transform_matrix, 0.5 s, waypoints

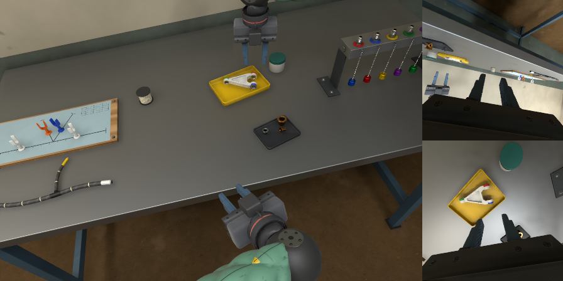R 861 -557 129, 0 0 -100, -82 -57 0, 41. L 662 -183 93, 84 -32 -44, 36 93 0, 32. Camera 455 40 670, 46 -42 -78, -76 -64 -11
right matrix: 0.566 -0.825 -0.003 0.861 -0.825 -0.566 -0.001 -0.557 0.000 0.003 -1.000 0.129; gripper: 0.041
left matrix: -0.409 0.363 0.837 0.662 0.163 0.932 -0.324 -0.183 -0.898 0.003 -0.440 0.093; gripper: 0.032

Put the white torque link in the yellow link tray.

done
